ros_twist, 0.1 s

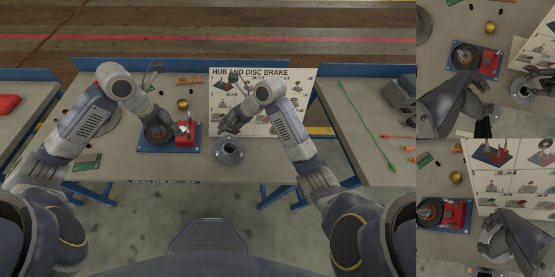R 473 -49 141, -38 62 -69, 78 -18 -60, 34, tips 15 22 124, 24 72 125, 6 71 125, -10 40 66, -21 39 59. L 418 101 204, -31 -67 -68, -61 -41 68, 33, tips 15 -23 124, 23 -71 126, 6 -71 125, -10 -40 66, -22 -38 60. Base. Head 0 57. Camera 104 1 654, 54 0 -84, 0 -100 0

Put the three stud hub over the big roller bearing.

right_twist: {linear: {x: -0.044, y: -0.119, z: -0.041}, angular: {x: 0.11, y: 0.57, z: -1.10}}
right_gripper: {position: 0.034}
right_thumb: {thumb_x: 0.000, thumb_y: 0.000, thumb_z: 0.000}
right_index: {index_x: 0.000, index_y: 0.000, index_z: 0.000}
right_middle: {middle_x: 0.000, middle_y: 0.000, middle_z: 0.000}
right_ring: {ring_x: 0.000, ring_y: 0.000, ring_z: 0.000}
right_little: {little_x: 0.000, little_y: 0.000, little_z: 0.000}
left_twist: {linear: {x: 0.017, y: -0.139, z: -0.013}, angular: {x: -0.24, y: 0.62, z: 1.00}}
left_gripper: {position: 0.034}
left_thumb: {thumb_x: 0.000, thumb_y: 0.000, thumb_z: 0.000}
left_index: {index_x: 0.000, index_y: 0.000, index_z: 0.000}
left_middle: {middle_x: 0.000, middle_y: 0.000, middle_z: 0.000}
left_ring: {ring_x: 0.000, ring_y: 0.000, ring_z: 0.000}
left_little: {little_x: 0.000, little_y: 0.000, little_z: 0.000}
cmd_vel: {linear: {x: 0.000, y: 0.000}, angular: {z: 0.00}}
head: {pan: 0.00, tilt: 0.00}
